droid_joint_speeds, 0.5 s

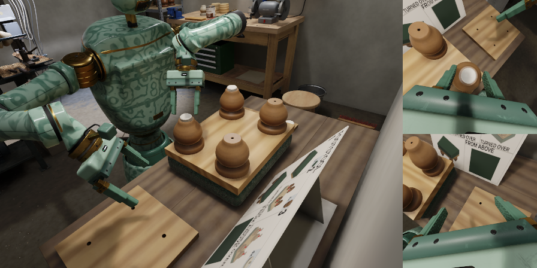R joints 89 76 -67 98 -100 76 -43, 575 -382 177, 47 40 -79, 65 -76 0, 110. L joints 118 9 -92 102 -117 70 21, 487 -127 211, 31 -49 -82, -85 -53 -1, 60. Torso joints 230. Base. Camera 952 -550 568, -56 59 -58, 75 65 -7

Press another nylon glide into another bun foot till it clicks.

[0.00, 0.00, 0.00, 0.00, 0.00, 0.00, 0.00, 0.00, 0.11, 0.52, -0.03, 0.30, 0.06, 0.04, -0.02, 0.45, 0.000, 0.000, 0.000, 0.000]
